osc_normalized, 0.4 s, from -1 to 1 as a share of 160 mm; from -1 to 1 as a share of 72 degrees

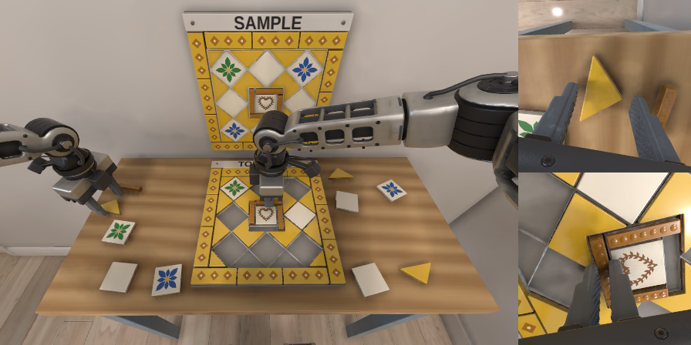R 434 -33 39, 0 0 -100, -100 2 0, 11. L 446 369 25, 0 0 -100, 96 -27 0, 51. Base. Head -1 49. Camera 118 -2 503, 66 -1 -75, -2 -100 0

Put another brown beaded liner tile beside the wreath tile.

[0.000, 0.000, -0.020, 0.000, 0.000, 0.000, 1.00, -0.001, 0.005, -0.032, 0.000, 0.000, 0.000, 0.08, 0.000, 0.000, 0.000, 0.000, 0.000]
